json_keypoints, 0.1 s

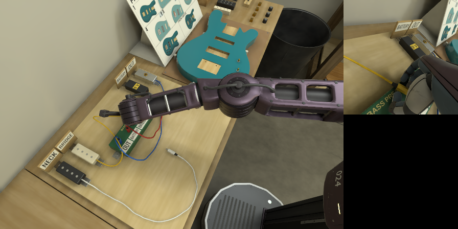R 678 -85 29, 17 15 -97, 30 -95 -10, 12, tips 14 22 90, 14 56 91, 5 37 62, -8 34 55, -18 33 50. Base. Camera 414 196 656, 18 -48 -86, -93 -38 1
{"arm": {"points": [657.6, -103.4, 145.6, 673.1, -70.1, 30.2, 682.6, -100.5, 27.2], "thumb": [14.0, 21.8, 90.1], "index": [14.5, 56.3, 91.3], "middle": [5.4, 36.5, 62.4], "ring": [-8.4, 33.7, 55.2], "little": [-17.9, 33.1, 49.9]}, "base": [0.0, 0.0, 0.000]}

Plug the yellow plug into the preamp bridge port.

{"arm": {"points": [657.9, -103.6, 145.5, 673.9, -72.2, 29.9, 682.2, -98.8, 27.2], "thumb": [13.9, 26.8, 90.1], "index": [14.5, 51.4, 91.3], "middle": [5.4, 37.1, 62.3], "ring": [-8.4, 33.9, 55.2], "little": [-17.2, 33.2, 49.2]}}
